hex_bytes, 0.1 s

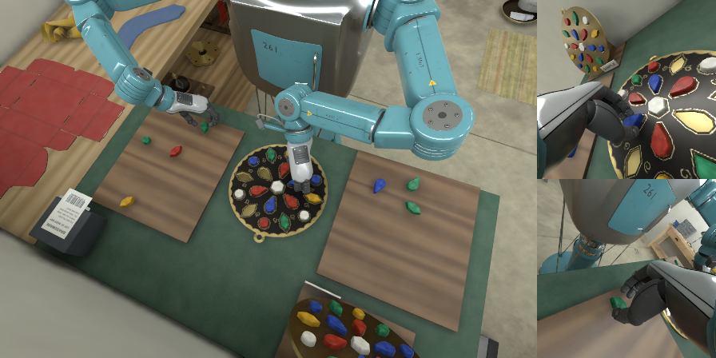R -247 693 489, 0 100 1, 99 0 12, 32, tips 15 23 124, 21 70 125, 4 70 125. L 26 704 294, 0 100 0, -20 0 98, 19, tips 14 -29 125, 21 -62 125, 4 -64 126. Base. Camera 732, -7 92 39, 100 7 0

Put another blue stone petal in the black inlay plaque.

80180482F800800800A94800800800800800800800800800803803817800800800F4A800800800800800800800800800800800800
